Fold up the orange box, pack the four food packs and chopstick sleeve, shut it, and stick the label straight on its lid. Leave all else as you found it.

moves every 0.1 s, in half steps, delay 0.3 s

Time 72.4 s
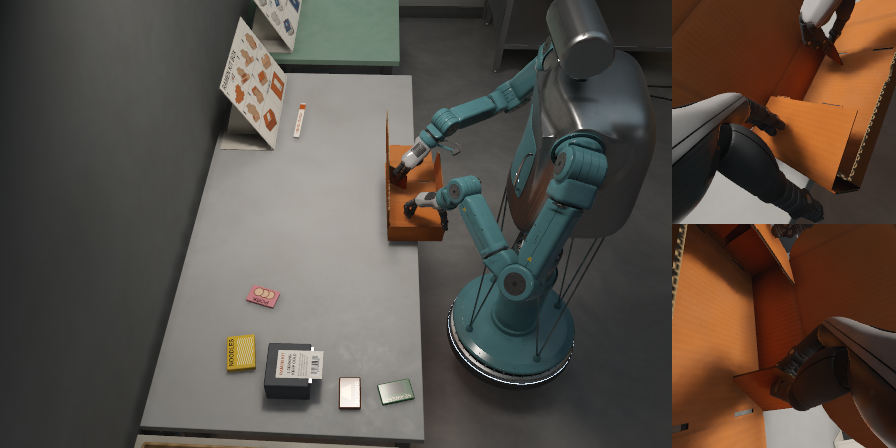C550 R543859604461591512436482425000t512540623i522550626m505553626e635822658 L559847547506600500584495445093t515507624i521400625m504397625e606818470

L483504496502540501500i500506500m500505500
L482504498500540500500t500496500i500503500m500501500
L481502500499540502500t500489499i500507500m500503500
L481504500501540503500t499500500i500502500
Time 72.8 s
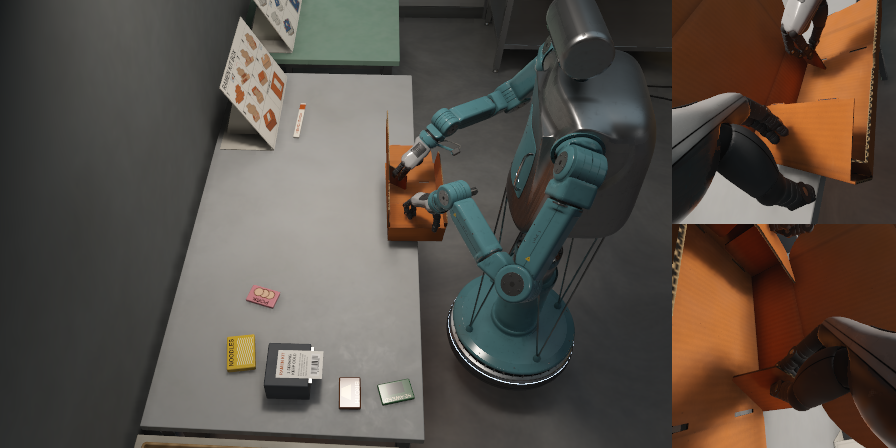C550 R543859604461591512436482425000t512540623i522550626m505553626e635822658 L555847546504600499567497426064t515492624i521412625m504412625e602813465

L483504501502540501500t500503500
L483504504502538501500
L482502505501538503500
L485502505501540503500i500498501
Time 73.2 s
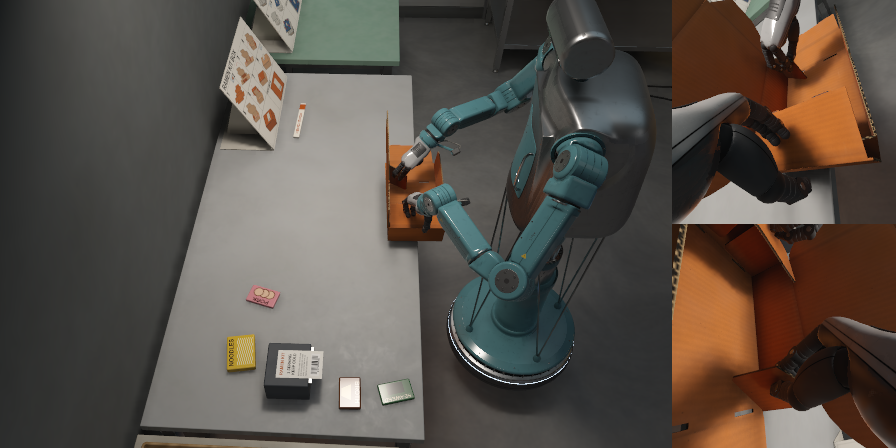C550 R543859605461591512436482425000t512540623i522550626m505553626e635822658 L552847546502600499542498410053t515485624i521417625m504415625e597808464

L486502503502540501500m500499501
L489502502502532501500
L494502501500516500500i500498500
L497502501
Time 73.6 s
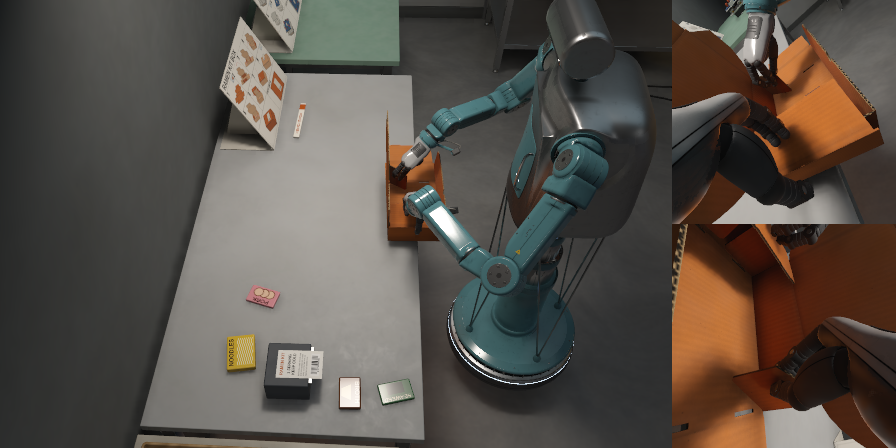C550 R543859604461591512436482425000t512540623i522550626m505553626e635822658 L548848546500600500515500401058t515490624i521417625m504416625e591805466

hold
Li500500499
Lt500497500i500501500m500502500
L500506504t500495500i500505500m500505500
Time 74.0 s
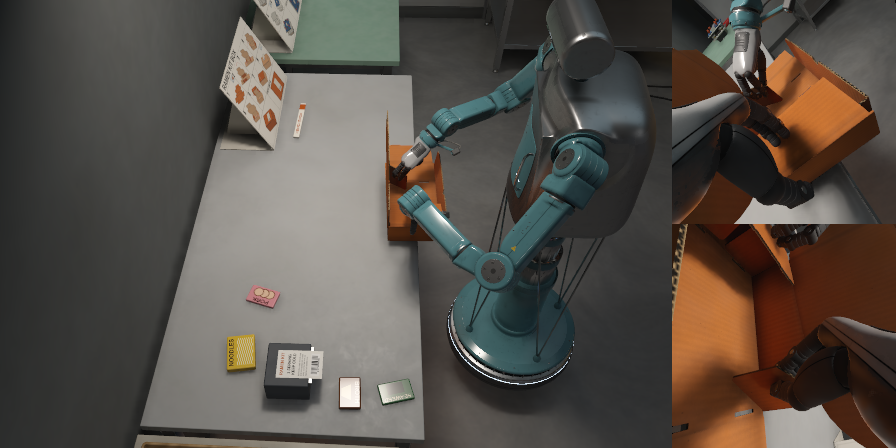C550 R543859604461591512436482425000t512540623i522550626m505553626e635822658 L547848547500600500501500400060t515490624i521415626m504416626e589804468

L500514507t500495500i500505500m500505500
L499526509t500495500i500505500m500505500
L499538509t500496500i500505500m500505500
L500546507t500496500i500505500m500504501
R498506499 L501556506t500497500i500504500m500503501
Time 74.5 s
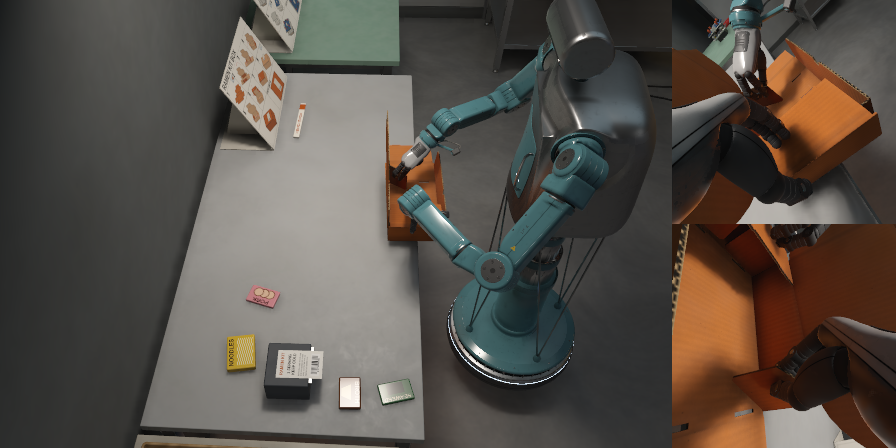C550 R543859605461591512436482425000t512540623i522550626m505553626e635822658 L547848548500600501501501400052t515486624i521418625m504420625e589805468

L502560501t500497500i500505500m500501503
L500564496t500496500i500505500m500494505
L497536501t500496500i500504500m500497501
L500522500t500496500i500499500
